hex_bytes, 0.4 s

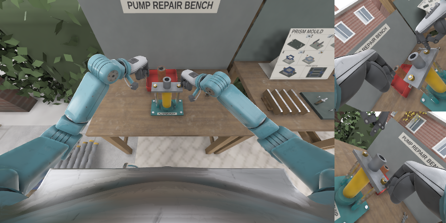R 82 429 432, -17 93 32, -44 -36 82, 0, tips 21 44 81, 17 48 125, 6 44 75. L -98 363 435, 18 93 34, -43 38 -82, 0, tips 21 -44 80, 17 -48 125, 6 -44 74. Base. Head 0 58. Camera 650, 0 85 53, 100 0 0

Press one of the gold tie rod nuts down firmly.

8F180B80C800800800FFF8008008007FF804802800800800800800800800800800FFF8008008008008008008008008008047F97F9800800
